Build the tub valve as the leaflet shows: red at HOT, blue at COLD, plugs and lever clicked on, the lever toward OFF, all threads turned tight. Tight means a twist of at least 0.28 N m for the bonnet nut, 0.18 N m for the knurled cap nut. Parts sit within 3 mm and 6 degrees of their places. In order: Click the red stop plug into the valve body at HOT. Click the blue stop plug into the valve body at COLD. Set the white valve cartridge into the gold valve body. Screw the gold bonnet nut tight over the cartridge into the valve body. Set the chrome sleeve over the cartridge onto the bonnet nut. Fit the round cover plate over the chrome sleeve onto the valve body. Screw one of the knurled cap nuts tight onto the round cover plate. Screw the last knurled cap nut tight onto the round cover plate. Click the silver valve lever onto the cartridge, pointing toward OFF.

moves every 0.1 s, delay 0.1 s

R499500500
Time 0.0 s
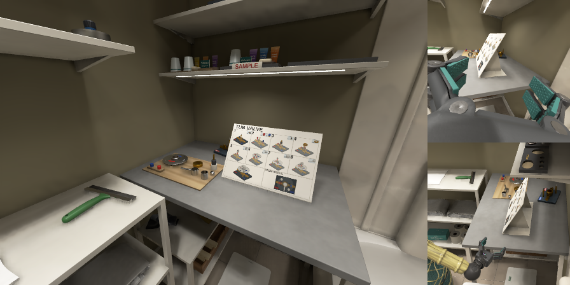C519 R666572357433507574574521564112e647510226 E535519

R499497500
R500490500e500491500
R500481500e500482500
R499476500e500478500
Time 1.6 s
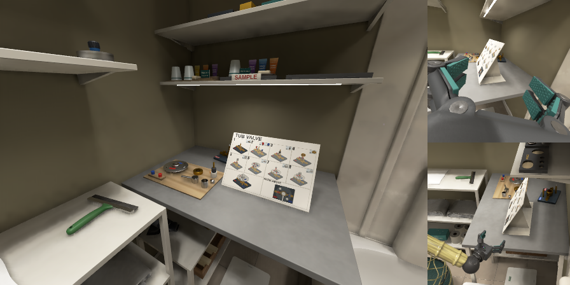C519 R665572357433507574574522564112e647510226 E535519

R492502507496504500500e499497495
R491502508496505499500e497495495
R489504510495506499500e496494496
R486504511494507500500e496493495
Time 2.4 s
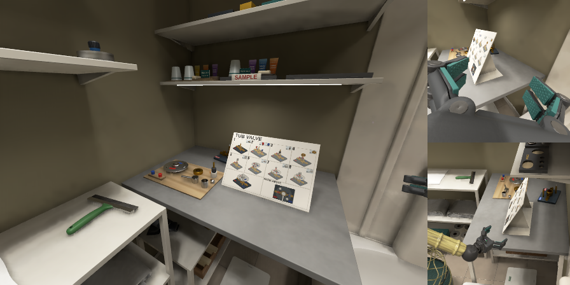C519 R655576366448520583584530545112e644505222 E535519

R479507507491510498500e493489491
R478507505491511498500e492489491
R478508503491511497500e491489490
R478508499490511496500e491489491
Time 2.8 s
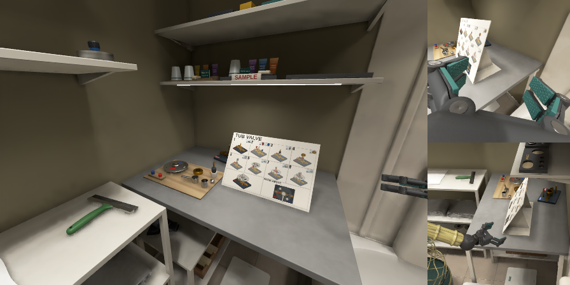C519 R646580369463533587591532527112e642501218 E535519

R478507497490511496500e491488490
R478506494491512496500e491488491
R479506491492512495500e490488490
R480506488492511495500e490489491
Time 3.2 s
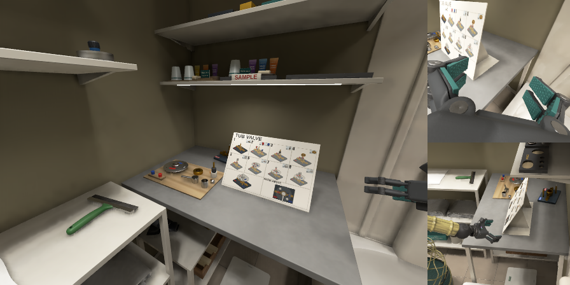C519 R637583367481547586596529506112e638497214 E535519

R481504486492511495500
R483503485493511494500
R484502483494511493500
R486502482495510494500e490490492
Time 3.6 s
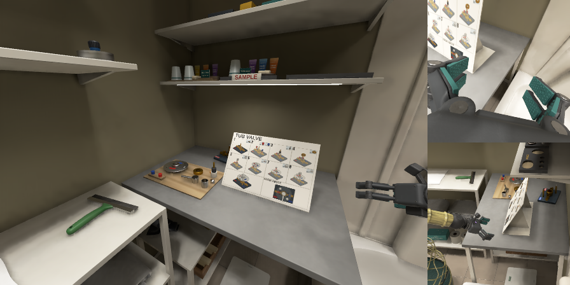C519 R629585360500557582597520486112e635493209 E535519

R488500482495509494500e487488494
R488499482496508494500e489490494
R490499482497508494500e492492494
R493498483497507494500e493493495
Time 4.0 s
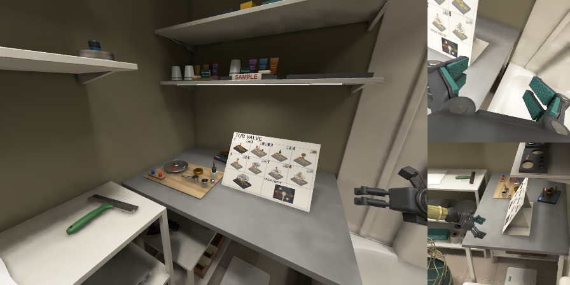C519 R624585352517561578595510472112e632489205 E535519

R494498486497506495500e494494496
R494498488498505496500e495495496
R495499490499504497500e496497497
R497498493499503498500e497498498
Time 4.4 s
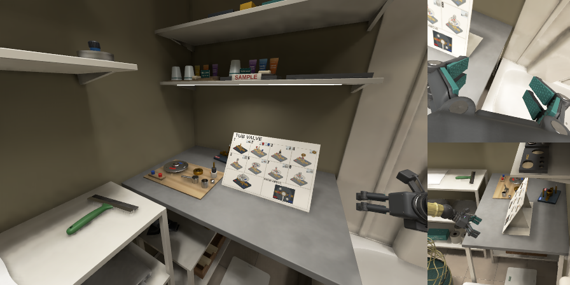C519 R622584346528562574593502463112e630487203 E535519

R498499496e498498499
R499499498500501499500
hold
hold
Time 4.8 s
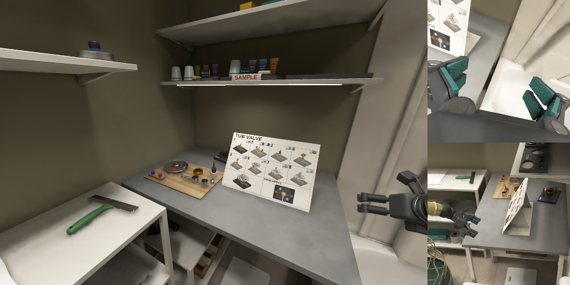C519 R621584344531561573592500461112e629487202 E535519

hold
B500500505
B500500517
B500500532
R498501502 B500500546
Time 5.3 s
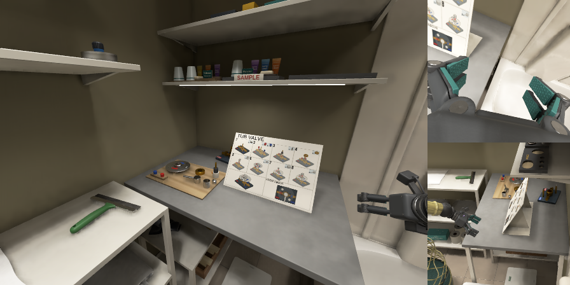C519 R621584344531561573592500461112e629487202 E535519

R498500502 B500500558
R499500502 B500500566
B500500568
R499500500500499500500 B500500568
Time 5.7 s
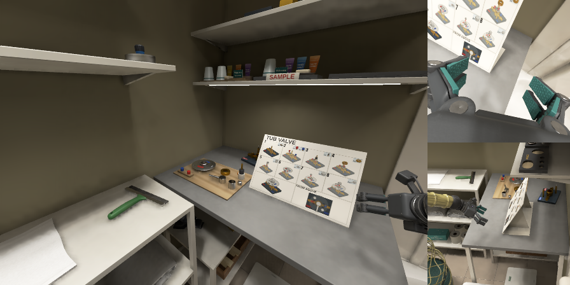C519 R621584344531561573592500461112e629487203 E535519

B500500562
B500500553
B500500540
R500499499500500500500 B500500526
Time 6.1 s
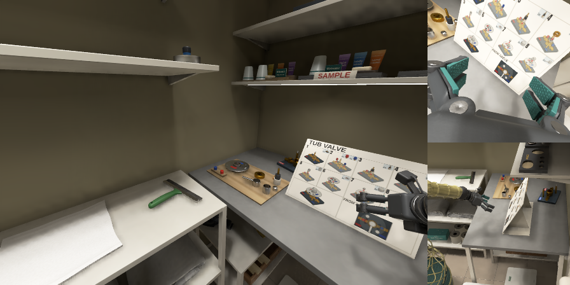C519 R621584344530562573592500462112e629487202 E535519

B501500511
R501499498 B504500508
B510500517
R500501502 B517500531
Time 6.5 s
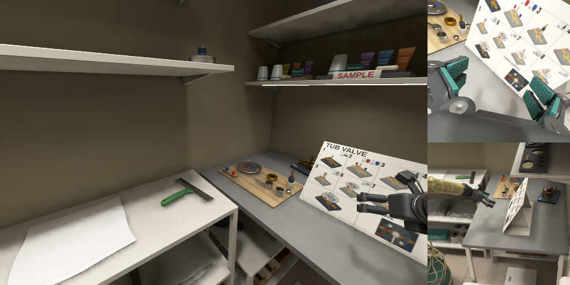C519 R621584344530561573592500462112e629487202 E535519

B524501542
R499501503 B530501553
B534502560
B538502568
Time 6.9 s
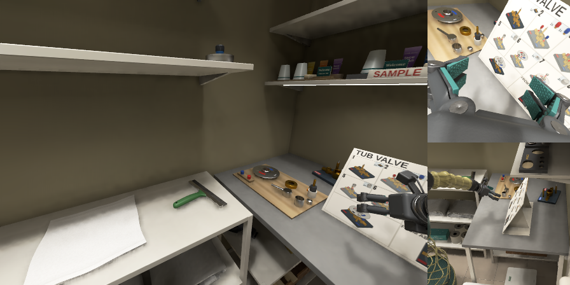C519 R621584344530561573592500462112e629487202 E535519

B541503572
R499500501 B542503574
B542503574
B541503572
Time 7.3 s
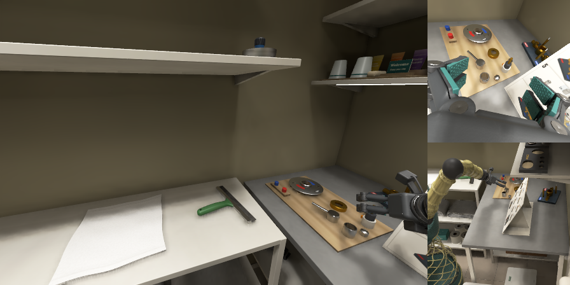C519 R621584344530562573592500462112e629487202 E535519

B539503568
B536502562
B531502554
B526502546
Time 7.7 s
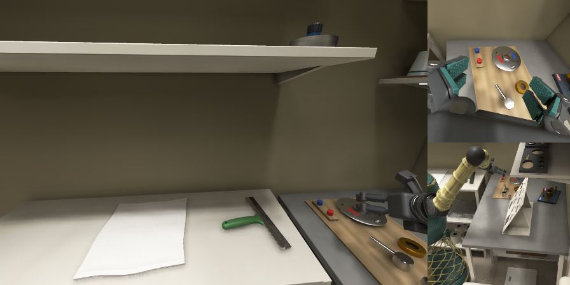C519 R620584344530562573592500462112e629486202 E535519

R499499499 B520501534
R500499498 B513501521
B506501510
R500498497
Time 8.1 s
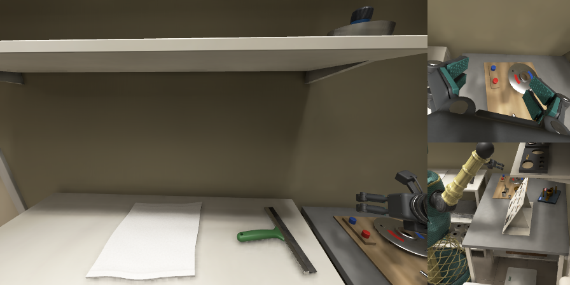C519 R621584344530562572592500461112e629487202 E535519

hold
hold
hold
hold
